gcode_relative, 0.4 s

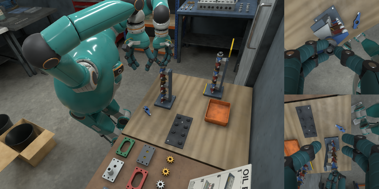R 330 -252 382, 1 0 -100, -91 41 -1, 34, tips 0 -26 146, 12 25 147, -12 25 147. L 407 -72 279, -1 0 -100, -83 -56 1, 7, tips 0 12 145, 12 -13 146, -12 -11 146. Base. Camera 431 -844 780, -14 72 -68, 99 9 -10

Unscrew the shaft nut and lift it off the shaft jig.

T1 G91 G1 X0.0 Y0.0 Z0.0 A0.0 B0.0 C0.0 S34.1
T2 G91 G1 X2.4 Y-0.9 Z0.2 A0.2 B-0.4 C49.6 S0.0
